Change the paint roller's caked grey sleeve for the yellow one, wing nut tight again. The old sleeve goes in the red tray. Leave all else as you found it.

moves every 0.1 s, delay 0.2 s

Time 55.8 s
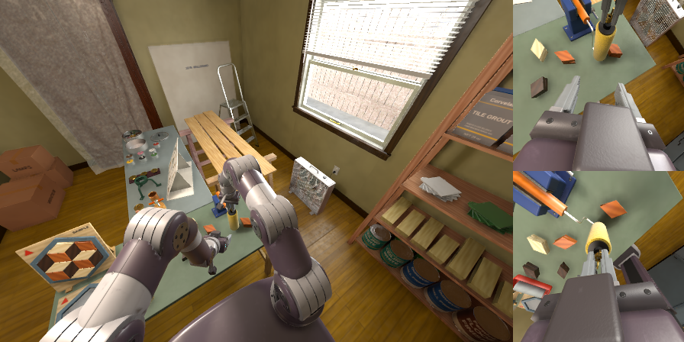C543 R466695382500600500599500484013e489587340 L459689344509575565599500486066e452579289

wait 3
R500499499
L500500498
hold
hold
R500500499
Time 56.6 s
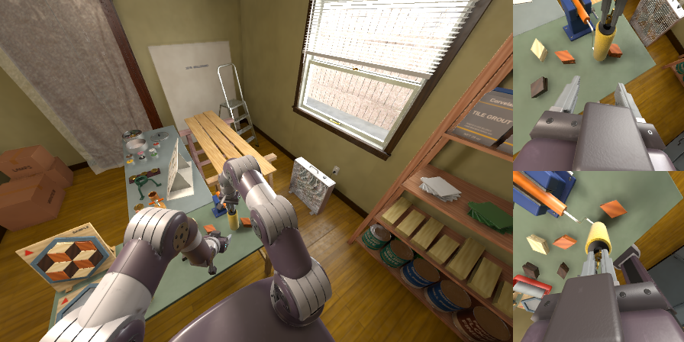C543 R466695382500600500599500484013e489587340 L459689344509575565599500486066e452579289

hold
hold
R500501499
R500502499500512500500
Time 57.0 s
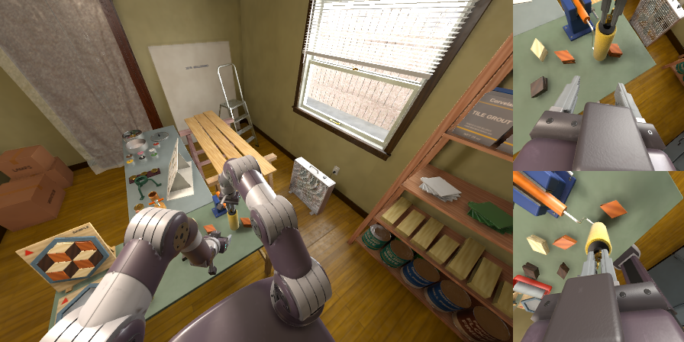C543 R466695382500600500599500484013e489587340 L459689344509575565599500486066e452579289

R500501499500534500500
R500501499500551500500
R500501499500556500500
R500501499500556500500
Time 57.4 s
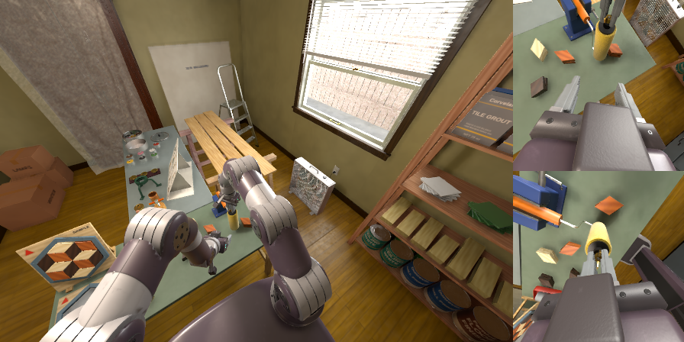C543 R466695383500600500577500436013e489587341 L459689344509575565599500486066e452579290

R500501499500557501500
R500501499500544501531
R500501499500522501500
hold
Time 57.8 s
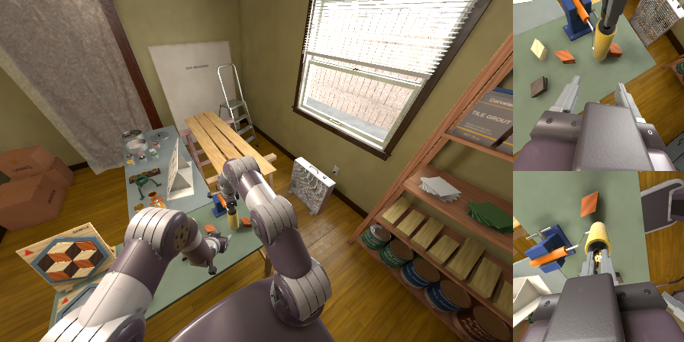C543 R466695383500600500522500402025e489587341 L459689344509575565599500486066e452579290

R501499498500501500500 L500499499
R501498495
R501497490
R506497490500499500500
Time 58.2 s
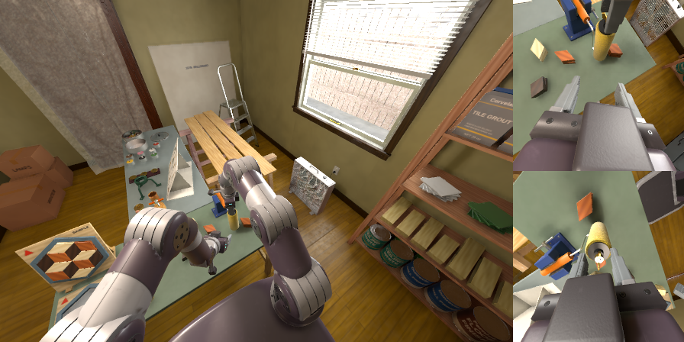C543 R466696382500600500516500401044e489587340 L459689344509575565599500486066e452579289

R516498496500497500500
R519499497500496500500
R516500491500496500500
R508499486500496500500
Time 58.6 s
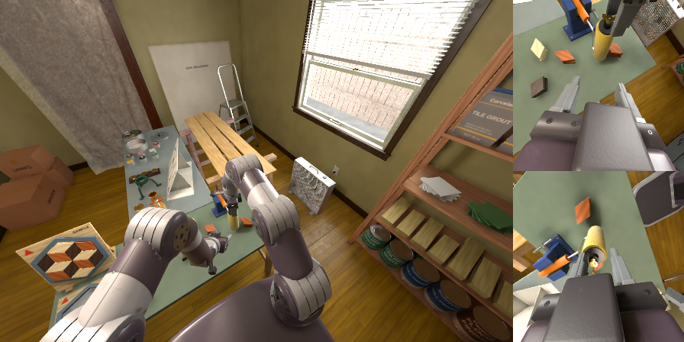C543 R471695380500600500520500402044e492584340 L459689344509575565599500486066e452579289

R503499482500496500500
R495498483500497499500
R486498487500496499500
R480499490500496500500
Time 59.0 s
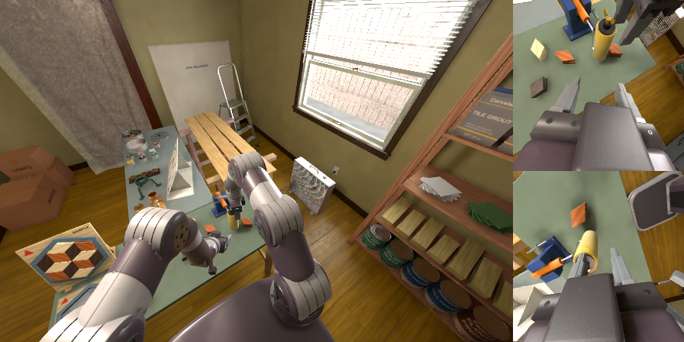C543 R472695374500600500525500403044e492581337 L459689344509575565599500486066e452579289

R478499492500496500500
R480499498500496500500
R485499506500496500500
R492499512500496501500
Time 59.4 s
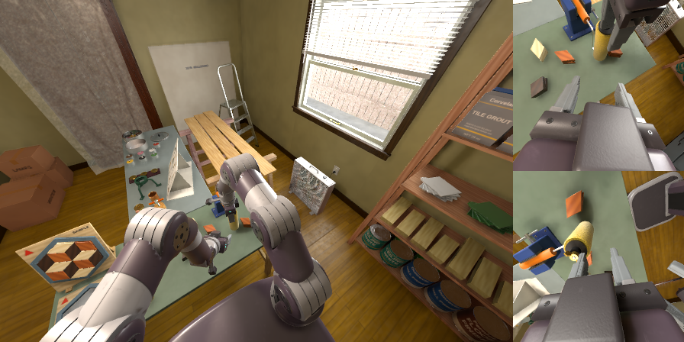C543 R464695372500600500532500405044e487582336 L459689344509575565599500486066e452579290

R497499515500496501500
R504499515500497500500
R513499513501496500500
R520499510501496500500
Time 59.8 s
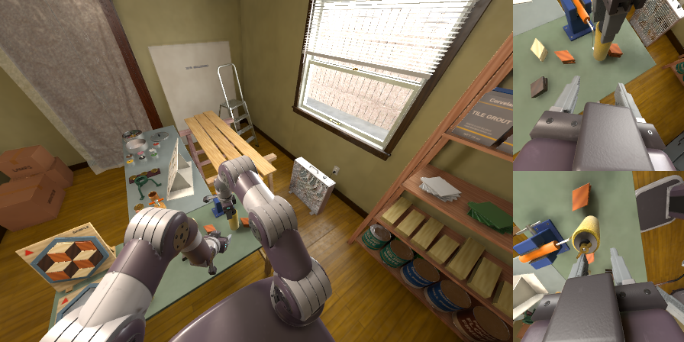C543 R463695378500600500537500407044e487586338 L459689344509575565599500486066e452579289

R524499508500496500500
R522499502500496500500
R517499494500496500500
R511499487500497500500
